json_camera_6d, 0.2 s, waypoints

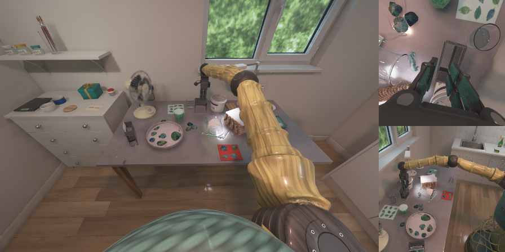R 118 -256 1113, -2 74 67, 2 -67 74, 30. Base. Head -24 42. Camera 1488, 0 -74 -67
{"arm": {"position": [0.118, -0.256, 1.113], "rotation": [-1.000, -0.026, 0.003, 0.020, -0.671, 0.742], "gripper": 0.030}, "base": [0.000, 0.000, 0.000], "head": [-0.418, 0.732]}

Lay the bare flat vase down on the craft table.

{"arm": {"position": [0.107, -0.236, 1.125], "rotation": [-1.000, -0.009, -0.004, 0.003, -0.670, 0.742], "gripper": 0.030}, "base": [0.000, 0.000, 0.000], "head": [-0.418, 0.732]}
